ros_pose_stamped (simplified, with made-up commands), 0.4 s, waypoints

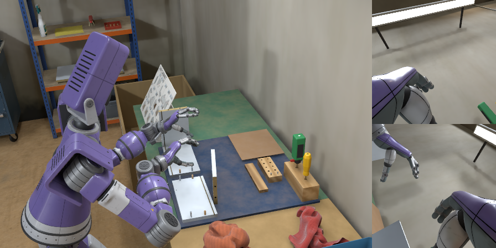R 445 113 1047, 89 8 -45, 32 57 75, 63, tips 15 8 124, 21 87 126, 4 86 125, -13 87 122. L 502 335 1056, 90 -36 -24, -23 9 -97, 96, tips 15 13 123, 21 -104 125, 4 -106 125, -13 -107 122. Base. Camera 178 -1304 1999, 15 86 -49, 98 -21 -6
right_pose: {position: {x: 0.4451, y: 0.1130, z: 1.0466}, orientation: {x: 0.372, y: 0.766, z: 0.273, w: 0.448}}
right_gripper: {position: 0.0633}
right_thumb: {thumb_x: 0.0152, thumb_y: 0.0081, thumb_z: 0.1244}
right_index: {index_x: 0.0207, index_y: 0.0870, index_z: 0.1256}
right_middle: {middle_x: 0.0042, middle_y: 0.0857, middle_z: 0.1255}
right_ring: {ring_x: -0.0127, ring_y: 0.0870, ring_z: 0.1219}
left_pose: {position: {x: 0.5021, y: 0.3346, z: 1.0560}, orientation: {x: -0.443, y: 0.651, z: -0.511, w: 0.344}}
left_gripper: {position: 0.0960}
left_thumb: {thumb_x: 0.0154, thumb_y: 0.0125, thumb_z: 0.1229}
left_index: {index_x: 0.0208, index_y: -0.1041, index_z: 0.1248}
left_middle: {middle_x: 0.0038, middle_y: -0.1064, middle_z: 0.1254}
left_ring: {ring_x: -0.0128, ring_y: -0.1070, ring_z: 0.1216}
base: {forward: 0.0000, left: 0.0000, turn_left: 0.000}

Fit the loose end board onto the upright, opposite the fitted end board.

right_pose: {position: {x: 0.4567, y: 0.0879, z: 1.0364}, orientation: {x: 0.466, y: 0.766, z: 0.303, w: 0.321}}
right_gripper: {position: 0.0462}
right_thumb: {thumb_x: 0.0150, thumb_y: 0.0128, thumb_z: 0.1244}
right_index: {index_x: 0.0207, index_y: 0.0790, index_z: 0.1257}
right_middle: {middle_x: 0.0041, middle_y: 0.0772, middle_z: 0.1255}
right_ring: {ring_x: -0.0127, ring_y: 0.0789, ring_z: 0.1219}
left_pose: {position: {x: 0.5024, y: 0.3346, z: 1.0560}, orientation: {x: -0.443, y: 0.651, z: -0.510, w: 0.344}}
left_gripper: {position: 0.0957}
left_thumb: {thumb_x: 0.0160, thumb_y: 0.0121, thumb_z: 0.1234}
left_index: {index_x: 0.0209, index_y: -0.1057, index_z: 0.1238}
left_middle: {middle_x: 0.0037, middle_y: -0.1061, middle_z: 0.1256}
left_ring: {ring_x: -0.0128, ring_y: -0.1071, ring_z: 0.1216}
